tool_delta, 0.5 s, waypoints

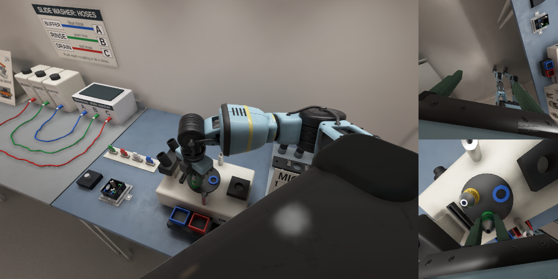R -44 532 365, 0 100 0, 75 0 -67, 26. L -445 248 14, 0 100 0, 85 -1 53, 110. Base. Head -32 44. Camera 654, 0 69 72, 100 0 0

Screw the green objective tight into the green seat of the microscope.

R499499498500500501515 L500500500 B500500500 E499500
